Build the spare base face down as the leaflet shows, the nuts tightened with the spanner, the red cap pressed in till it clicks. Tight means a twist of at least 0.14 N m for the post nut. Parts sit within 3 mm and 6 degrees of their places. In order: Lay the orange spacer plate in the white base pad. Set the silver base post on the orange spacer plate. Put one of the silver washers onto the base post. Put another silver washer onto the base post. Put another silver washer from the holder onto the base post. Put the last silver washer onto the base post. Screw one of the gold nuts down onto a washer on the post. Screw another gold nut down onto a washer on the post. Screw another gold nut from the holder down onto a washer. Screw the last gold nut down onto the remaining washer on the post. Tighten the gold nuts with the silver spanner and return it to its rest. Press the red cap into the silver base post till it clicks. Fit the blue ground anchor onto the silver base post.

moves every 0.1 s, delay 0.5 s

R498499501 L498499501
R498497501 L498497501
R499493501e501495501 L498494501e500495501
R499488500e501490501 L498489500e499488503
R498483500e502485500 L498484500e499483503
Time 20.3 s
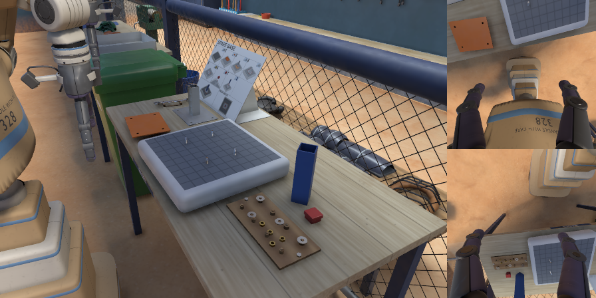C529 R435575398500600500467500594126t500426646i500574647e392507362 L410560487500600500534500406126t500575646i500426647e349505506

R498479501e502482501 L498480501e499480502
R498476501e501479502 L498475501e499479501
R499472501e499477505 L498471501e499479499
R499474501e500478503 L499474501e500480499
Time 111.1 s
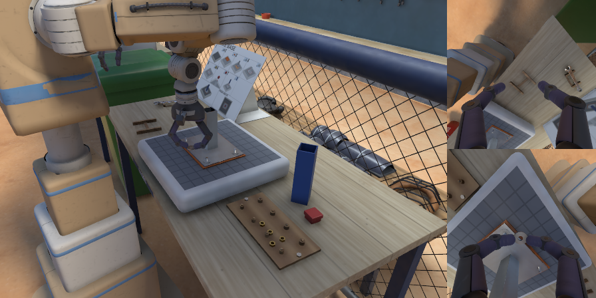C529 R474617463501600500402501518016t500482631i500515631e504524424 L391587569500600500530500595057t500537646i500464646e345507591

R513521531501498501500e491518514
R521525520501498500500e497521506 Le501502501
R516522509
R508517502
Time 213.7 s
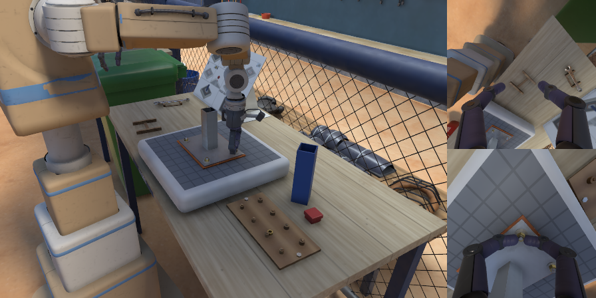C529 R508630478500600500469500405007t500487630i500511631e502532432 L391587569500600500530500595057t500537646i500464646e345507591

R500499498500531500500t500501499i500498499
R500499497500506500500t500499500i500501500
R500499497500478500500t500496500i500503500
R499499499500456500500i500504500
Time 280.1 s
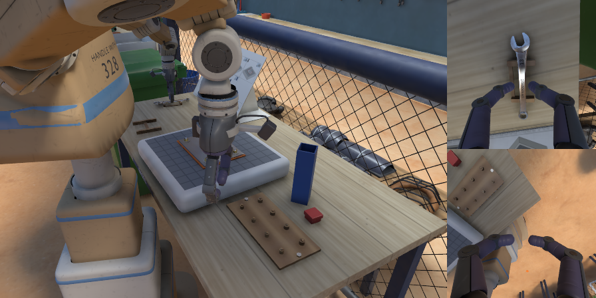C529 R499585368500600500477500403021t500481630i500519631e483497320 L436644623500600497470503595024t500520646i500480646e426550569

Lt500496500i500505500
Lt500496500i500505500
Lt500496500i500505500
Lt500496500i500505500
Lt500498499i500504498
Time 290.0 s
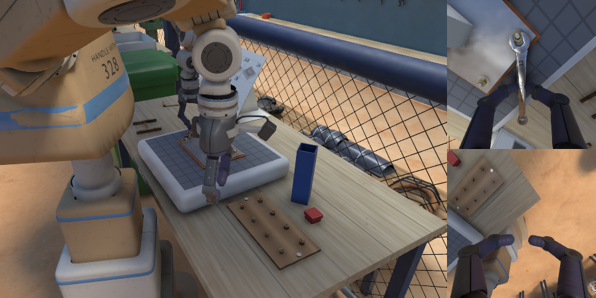C529 R499585367500600500477500403021t500481630i500519631e483497320 L472627517501600500404501526008t500513645i500489646e454532560

L502498497500505500500
L503499498500508500500
L504499498500509500500
L505498498500509500500
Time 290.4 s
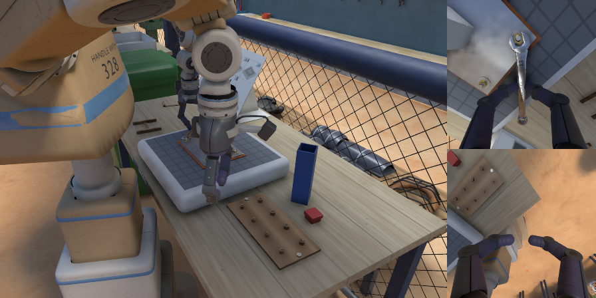C529 R499585367500600500477500403021t500481630i500519631e483497320 L472628516501600501403501526008t500513645i500489646e456533559

L505498497500509499500
L505498497500509499500
L505499497500509500500e506496495
L505499497500509500500
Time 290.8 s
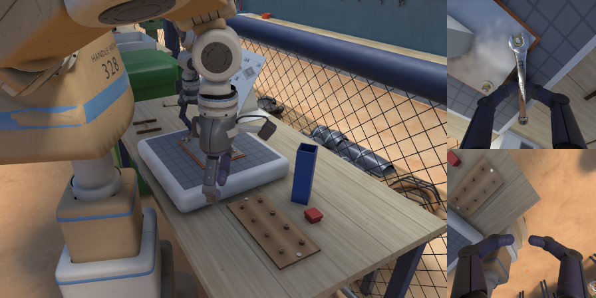C529 R499585367500600500477500403021t500481630i500519631e483497320 L474628515501600501406501535008t500513645i500489646e457533558

L504498496500508500500
L504498496500508500500
L504498496500509500500
L504498496500509499500t500483492i500522490
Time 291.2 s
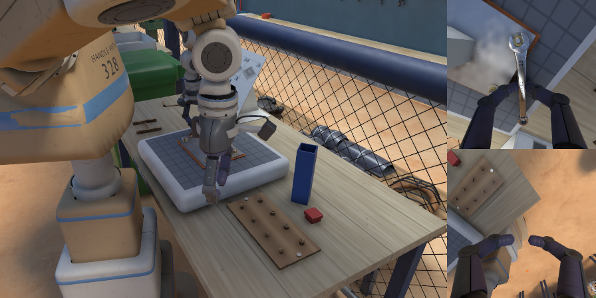C529 R499585367500600500477500403021t500481630i500519631e483497320 L476628514501600501413501549008t500513645i500489646e459532556

L498499500500498500500
L496499502500495500500
L498498501
hold
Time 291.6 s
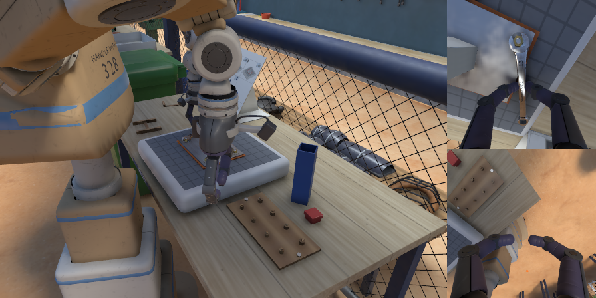C529 R499585367500600500477500403021t500481630i500519631e483497320 L478628513501600501419501558008t500513645i500489646e460531555

hold
hold
L501499498500505500500
L503499496499509499500
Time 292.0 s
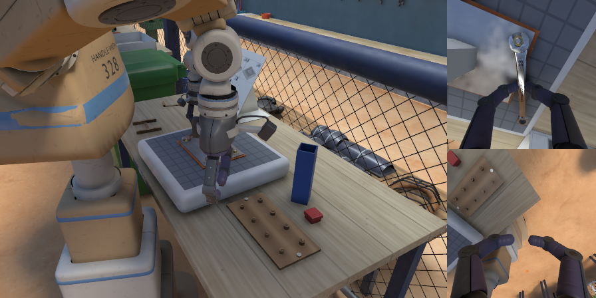C529 R499585367499600500477500403021t500481630i500519631e483497320 L478628513502600501419501559008t500512645i500488646e460531555

L504499496499509499500
L503498497500508500500
L502498497500505500500
hold
hold
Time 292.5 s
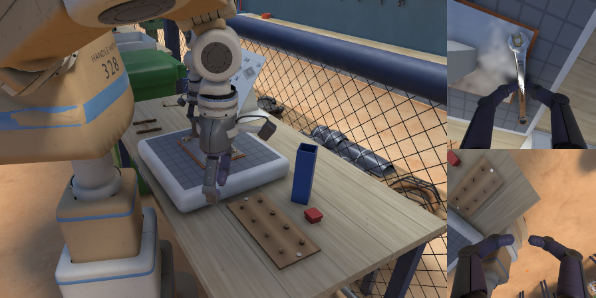C529 R499585367500600500477500403021t500481630i500519631e483497320 L479628512502600500423502564008t500513645i500488646e461531555

hold
hold
L499499500500499500500
L498499501500496500500
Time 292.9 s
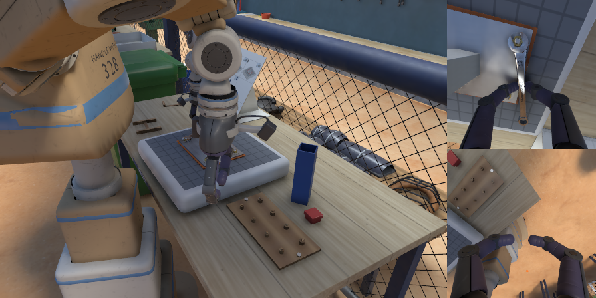C529 R499585367500600500477500403021t500481630i500519631e483497320 L480628511502600500428502570008t500513645i500489646e461531554

L498498502500495500500
L498498503i500523488
L499499503
L500499504
L501499504
L501498504
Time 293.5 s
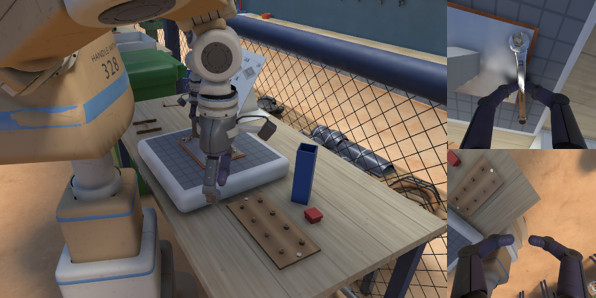C529 R499585367499600500477500403021t500481630i500519631e483497320 L480628511502600500426502567008t500512645i500488646e461531555

L500498503
L500499502
hold
hold
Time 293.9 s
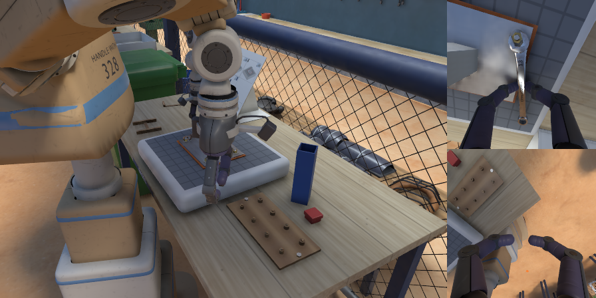C529 R499585367499600500477500403021t500481630i500519631e483497320 L480628513502600500425502566008t500512645i500488646e460531555

hold
hold
hold
L498498500
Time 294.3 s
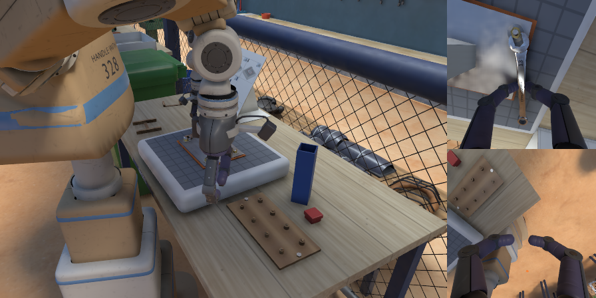C529 R499585367500600500477500403021t500481630i500519631e483497320 L481628514502600500425502566008t500512645i500488646e459531556

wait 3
L500499501
L501499503501499500500
L501499504
L502497504
L501489504
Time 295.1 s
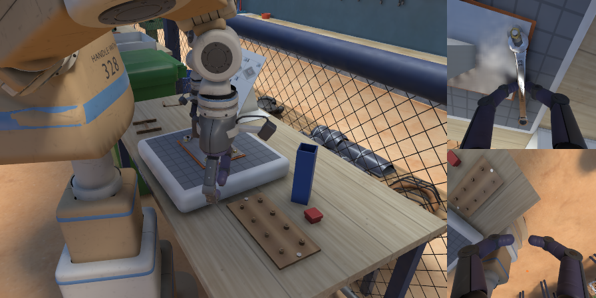C529 R499585367500600500477500403021t500481630i500519631e483497320 L481627514502600500425502566008t500512645i500488646e459531556

L502481504500499499500
L509479507500496500500
L518480511500492500500
L528484513500487500500e505488496
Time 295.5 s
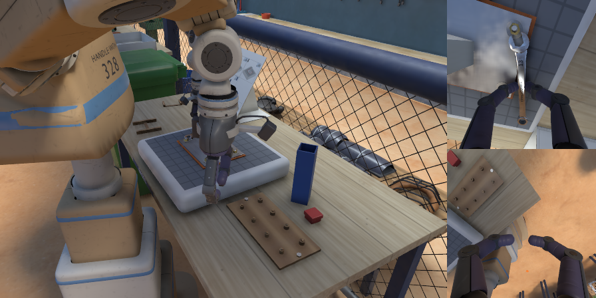C529 R499585367500600500477500403021t500481630i500519631e483497320 L481628515502600500425501566008t500512645i500488646e459531556

L535487512500483500500
L539491501500481500500
L537496488500481500500
L530501475501481499500
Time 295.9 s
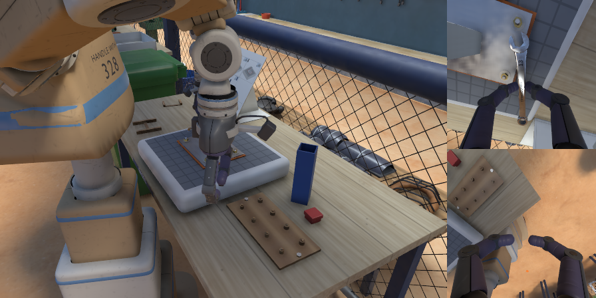C529 R499585367500600500477500403021t500481630i500519631e483497320 L485621518502600500422501563008t500512645i500488646e458527557

L521506466501481499500
L510509462500483499500
L501511464500485499500
L498512475500490499500
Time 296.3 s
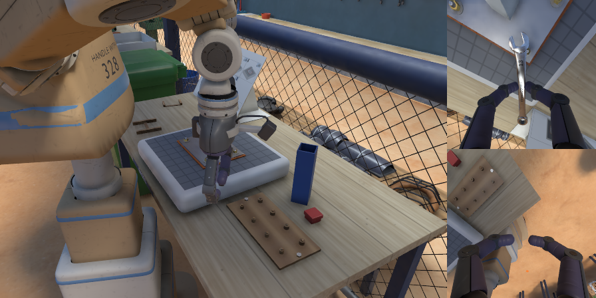C529 R499585367500600500477500403021t500481630i500519631e483497320 L500616521501600500409501540008t500512645i500488646e462524554

L498513487500495499500e506508488
L498513496e503507493
L498512500e502508495
L499507501499500500500
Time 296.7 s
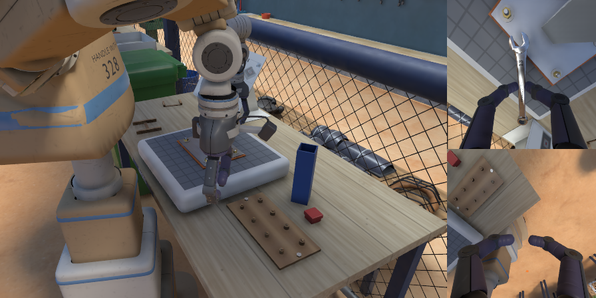C529 R499586367500600500477500403021t500481630i500519631e483497320 L509621504501600502401501511008t500512645i500488646e474529538

hold
hold
hold
hold
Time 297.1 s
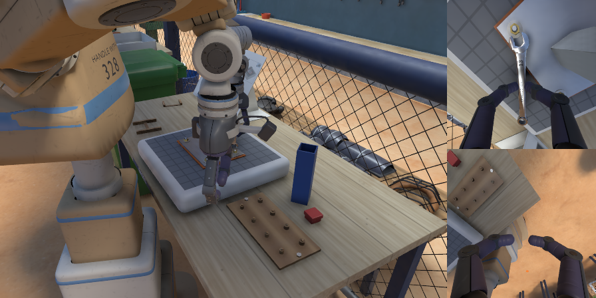C529 R499585367500600500477500403021t500481630i500519631e483497320 L508627501502600502400501507008t500512645i500488646e475532534

hold
L498498501
hold
L499498501
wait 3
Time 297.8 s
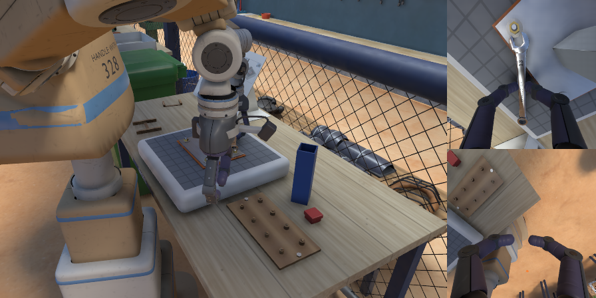C529 R499586367499600500477500403021t500481630i500519631e483497320 L509628501501600501400501507008t500512645i500488646e475533535

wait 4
L498499498500499500500
L498499496500498500500
hold
L500498499
L502499499500502500500
L504499499500504500500
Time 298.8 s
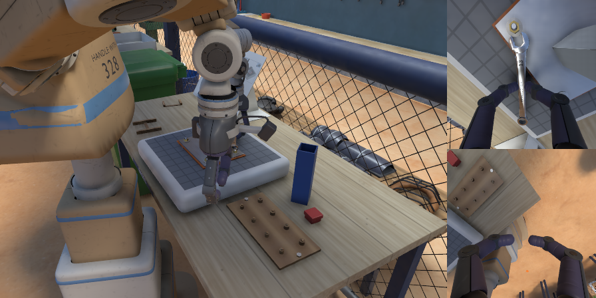C529 R499586367499600500477500403021t500481630i500519631e483497320 L508627501501600501400501507008t500512645i500488646e475533534

L505498499500507500500
L506498499500510499500
L506498499500510499500
L506498498500509500500
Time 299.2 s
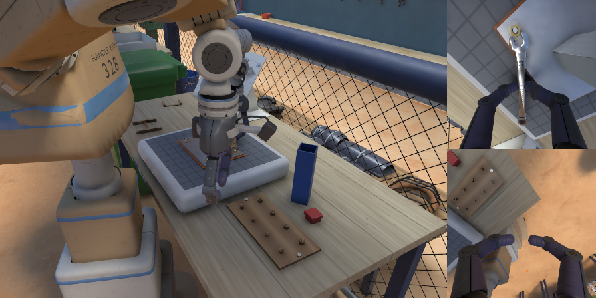C529 R499586367499600500477500403021t500481630i500519631e483497320 L508627500501600501400501505008t500512645i500488646e476533534

L504498498500508500500
L502499499500506500500
L501499500500504500500
L500499500
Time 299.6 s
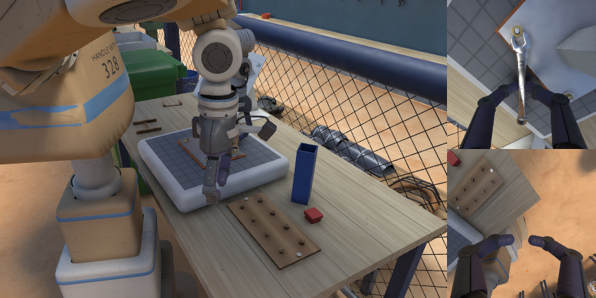C529 R499586367500600500477500403021t500481630i500519631e483497320 L512628499502600501402501517008t500512645i500488646e477533531

L499498499500501500500
L498499498
L498499497
hold
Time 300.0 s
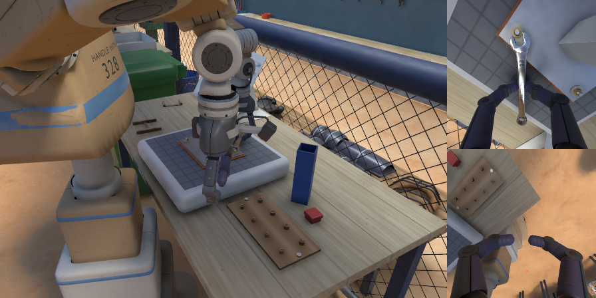C529 R499586367500600500477500403021t500481630i500519631e483497320 L514627498502600501404501527008t500512645i500488646e477532530

L498498499
hold
hold
hold
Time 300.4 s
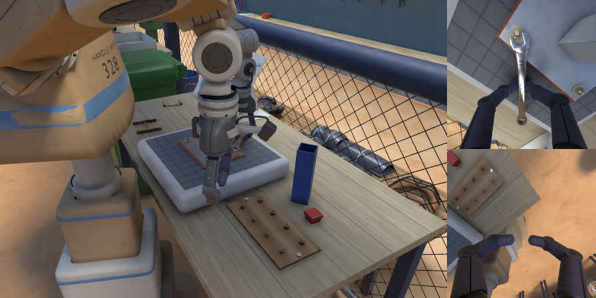C529 R499586367500600500477500403021t500481630i500519631e483497320 L514628498501600501404501529008t500512645i500488646e478532529

L499499500499501499500
L499499499
L498499498
L499498497500501500500
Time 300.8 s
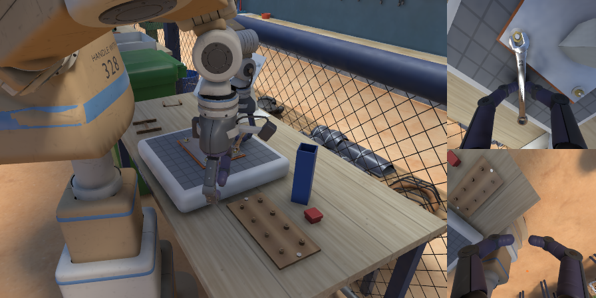C529 R499586367499600500477500403021t500481630i500519631e483497320 L514627497501600501404501529008t500512645i500488646e478532529

L501498497500504500500
L503498498500507500500
L503499499500508500500
L504499498500509500500
L504498498500509500500
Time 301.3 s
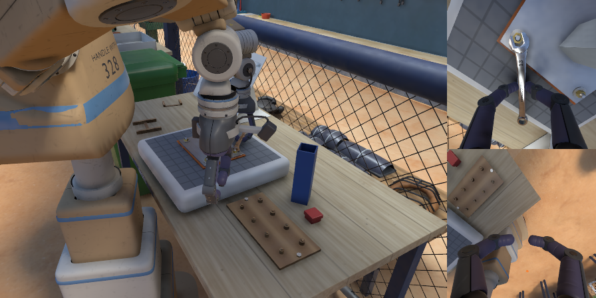C529 R499586367499600500477500403021t500481630i500519631e483497320 L514628496502600500405502530008t500512645i500488646e478533529

L504498498500509499500
L504498498500509499500
L504498497500509500500
L504498497500509500500
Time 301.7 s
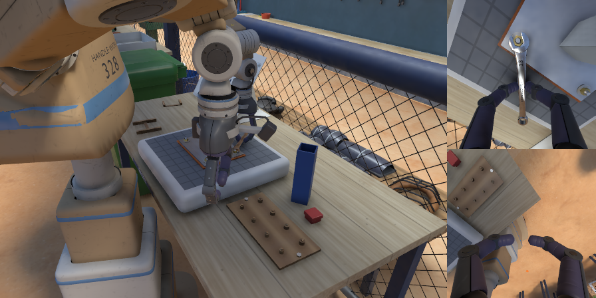C529 R499586367500600500477500403021t500481630i500519631e483497320 L515628495502600500408502538008t500513645i500489646e479532527

L504499497500509500500
L504499497500509500500
L504498497500509500500
L499498500500500500500
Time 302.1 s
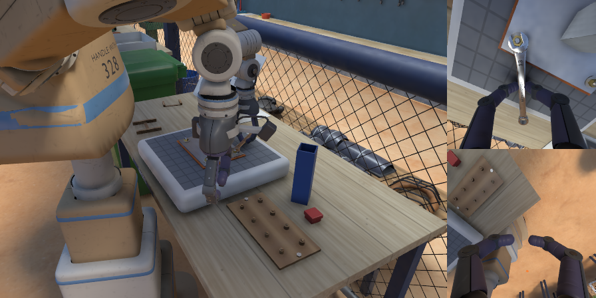C529 R499586367500600500477500403021t500481630i500519631e483497320 L517628494502600500414502551008t500513645i500489646e479532525

hold
L497499502
hold
hold
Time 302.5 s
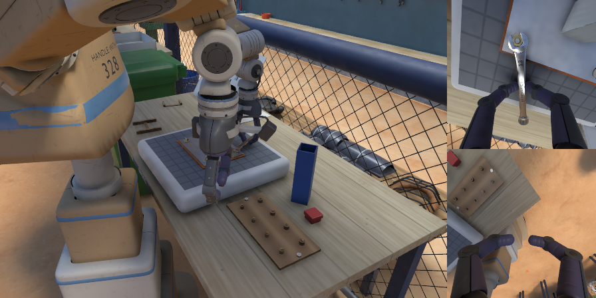C529 R499586367500600500477500403021t500481630i500519631e483497320 L520628493502600500423501563008t500513645i500489646e481531521

hold
L499499500500501500500
L501498498500504500500
L503498497500508499500
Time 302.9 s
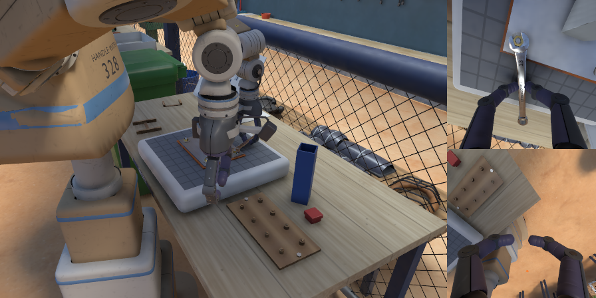C529 R499586367499600500477500403021t500481630i500519631e483497320 L519628493502600500422501562008t500513645i500489646e480531522

L503498496500509499500
L503498496500508500500
L502498497500505500500
hold
hold
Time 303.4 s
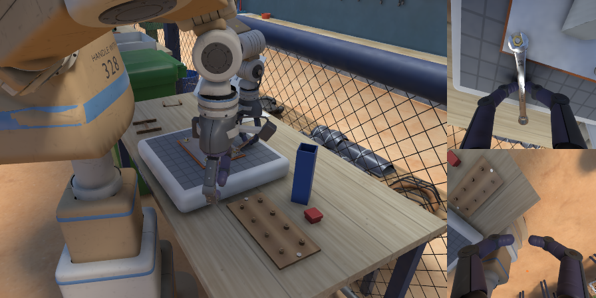C529 R499586367500600500477500403021t500481630i500519631e483497320 L520628493501600500423501564008t500513645i500489646e481531521

hold
hold
L499499501499498500500
L497499502499495500500
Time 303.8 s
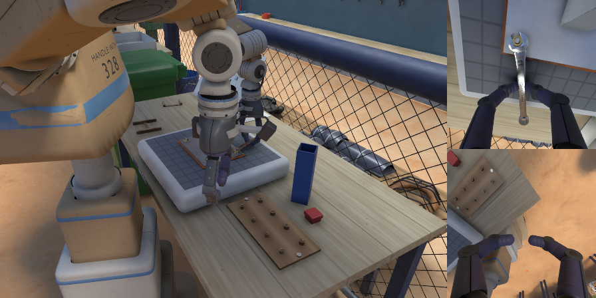C529 R499586367500600500477500403021t500481630i500519631e483497320 L521628491502600500431501572008t500513645i500489646e481531519

L497498503500494500500
L498498503
L499499504
L500499505
L500498505
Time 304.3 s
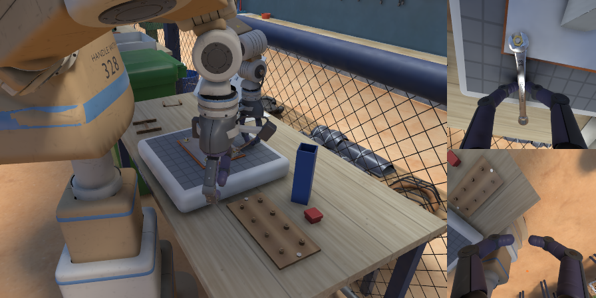C529 R499586367499600500477500403021t500481630i500519631e483497320 L521628491502600500429501571008t500513645i500489646e481531519

L501498505
hold
L499499502
hold
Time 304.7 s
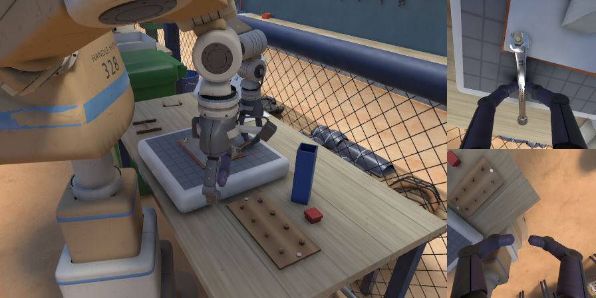C529 R499586367499600500477500403021t500481630i500519631e483497320 L521628493502600500426501568008t500513645i500489646e481531520

hold
hold
L499498502500500499500
L500498504
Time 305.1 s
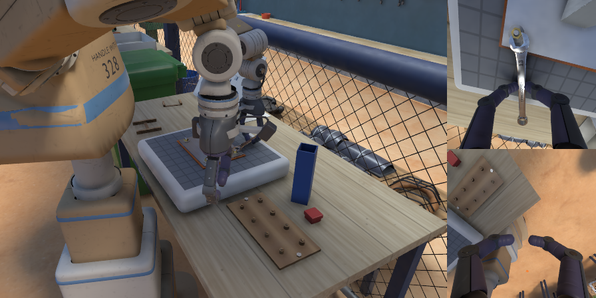C529 R499586367499600500477500403021t500481630i500519631e483497320 L522628494502600500426501568008t500513645i500489646e481531520

L501498505
L501496506
L500488505
L498480505500501500500
L492482515500504500500
L485489526500507500500
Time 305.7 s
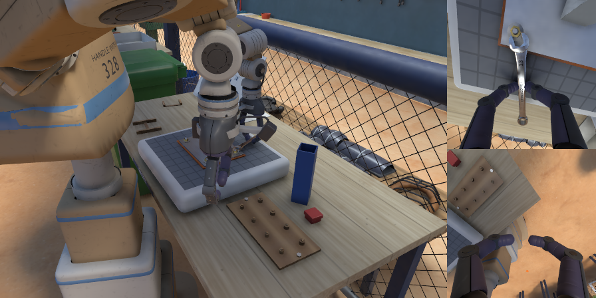C529 R499586367499600500477500403021t500481630i500519631e483497320 L522628495502600500426502568008t500513645i500489646e481531521

L479495536499509500500e486491536
L476499541500510500500e482493537
L475500541500510501500e481496534
L477501538500510501500e482497530
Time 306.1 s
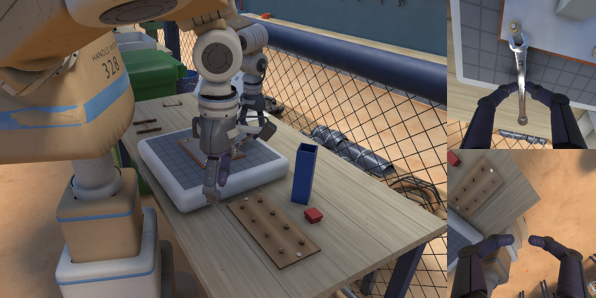C529 R499586367499600500477500403021t500481630i500519631e483497320 L523623497503600500427502568008t500513645i500489646e480528523

L482504528500507500500e486499521
L489508517500504500500
L494512509
L498513502
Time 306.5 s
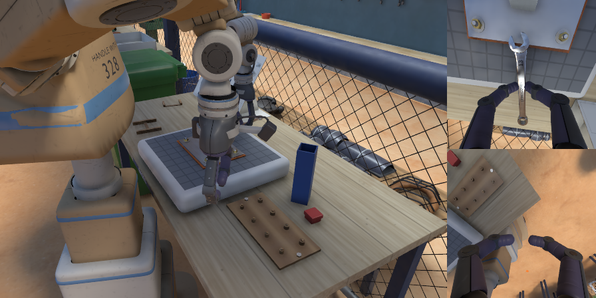C529 R499585367499600500477500403021t500481630i500519631e483497320 L514621513503600500438502578008t500513645i500489646e471524542

L499508500
hold
hold
L498498499500501500500
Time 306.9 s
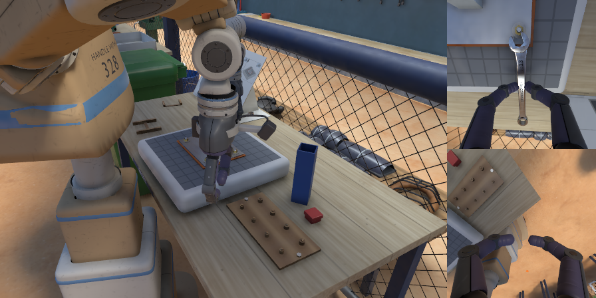C529 R499585367500600500477500403021t500481630i500519631e483497320 L507623523503600499445502584008t500513645i500489646e467524548

hold
hold
hold
hold
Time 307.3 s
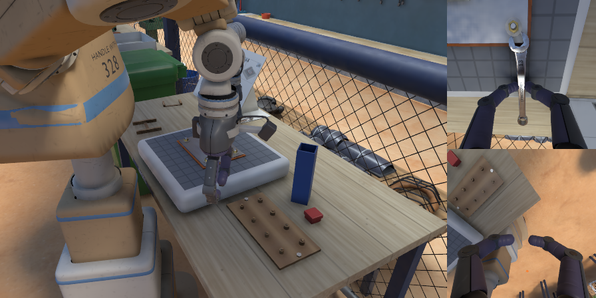C529 R499585367499600500477500403021t500481630i500519631e483497320 L507627524502600499445502584008t500513645i500489646e467527548

hold
L499499499
hold
hold
L499498500
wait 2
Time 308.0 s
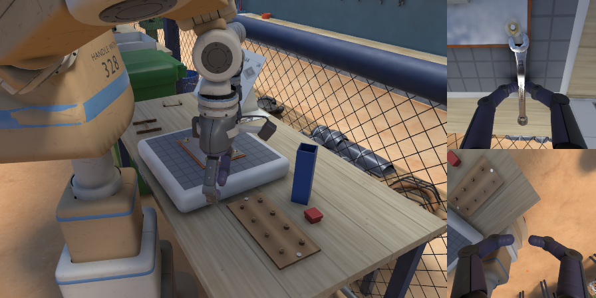C529 R499585367500600500477500403021t500481630i500519631e483497320 L507627524502600499446502584008t500513645i500489646e467526548

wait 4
L498499499
L497499497500500501500
hold
L499498497
L500498497500502500500
L501498496500504500500
L502498494500507500500
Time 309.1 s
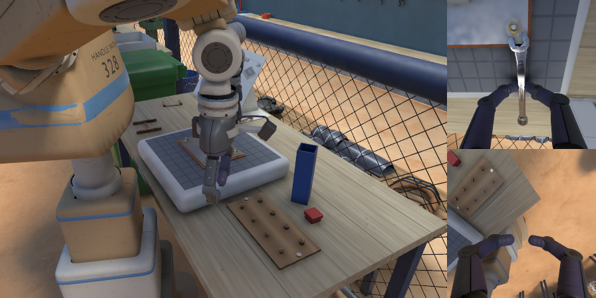C529 R499585367500600500477500403021t500481630i500519631e483497320 L507627524502600499446502584008t500513645i500489646e467527548

L502499493500509500500
L502499493500510500500
L501498494500510500500
L501498495500508500500
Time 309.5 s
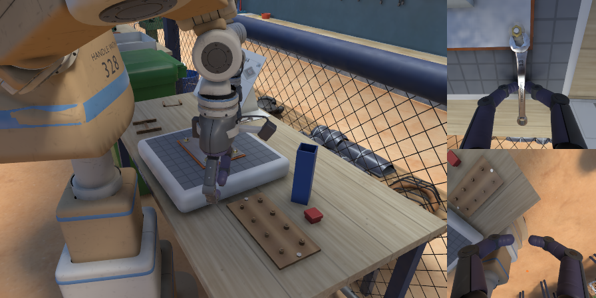C529 R499585367500600500477500403021t500481630i500519631e483497320 L507627522501600499447501585008t500513645i500489646e468527547

L500498495500506500500
L499499497500504499500
L499499498
L498498499499501500500
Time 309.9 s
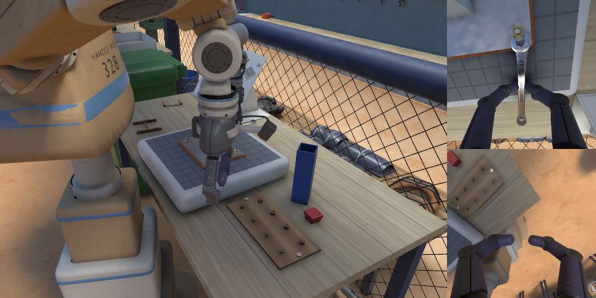C529 R499585367500600500477500403021t500481630i500519631e483497320 L508628520501600499458501591008t500513645i500489646e470527544

L497498499
L496499499
L496499499
hold
